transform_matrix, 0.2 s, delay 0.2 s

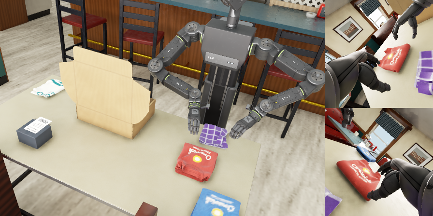R 528 13 97, 45 16 -88, 82 30 48, 61, tips 13 3 105, 18 77 105, 4 76 105, -11 77 102, -23 78 90. L 490 213 131, 29 -17 -94, -79 50 -34, 62, tips 13 -2 105, 18 -76 106, 3 -76 105, -10 -77 102, -23 -77 91. Base. Camera 1671 240 1031, -77 -28 -58, -40 91 9
right matrix: -0.346 0.824 0.449 0.528 0.938 0.305 0.163 0.013 -0.003 0.478 -0.878 0.097; gripper: 0.061; thumb: 0.013 0.003 0.105; index: 0.018 0.077 0.105; middle: 0.004 0.076 0.105; ring: -0.011 0.077 0.102; little: -0.023 0.078 0.090
left matrix: -0.533 -0.794 0.291 0.490 -0.846 0.505 -0.173 0.213 -0.010 -0.338 -0.941 0.131; gripper: 0.062; thumb: 0.013 -0.002 0.105; index: 0.018 -0.076 0.106; middle: 0.003 -0.076 0.105; ring: -0.010 -0.077 0.102; little: -0.023 -0.077 0.091
base: 0.000 0.000 0.000

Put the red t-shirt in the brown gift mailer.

right matrix: -0.345 0.804 0.485 0.543 0.939 0.298 0.174 0.017 -0.004 0.515 -0.857 0.079; gripper: 0.062; middle: 0.004 0.077 0.106; ring: -0.011 0.078 0.102
left matrix: -0.375 -0.806 0.459 0.531 -0.927 0.326 -0.185 0.152 0.000 -0.495 -0.869 0.088; index: 0.017 -0.075 0.106; little: -0.023 -0.078 0.091
